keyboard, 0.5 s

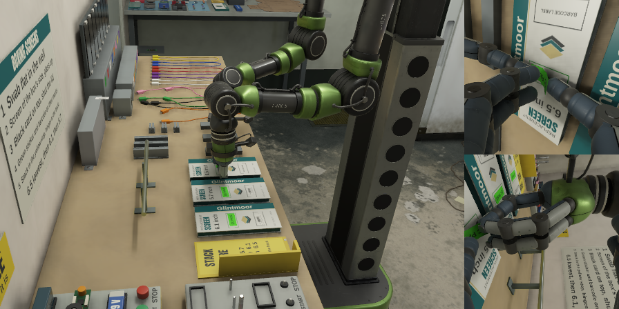R -7 564 1061, -7 7 -100, 0 -100 -7, 126, tips 0 -74 146, 12 75 146, -12 74 147. L -4 622 1029, -5 80 60, 17 60 -78, 7, tips 0 13 145, 12 -10 146, -12 -11 146. Base. Camera 1463, 2 50 87, 100 -5 0

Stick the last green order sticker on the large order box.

R> thumb 0 -2 -1 L> a1 r5 w3
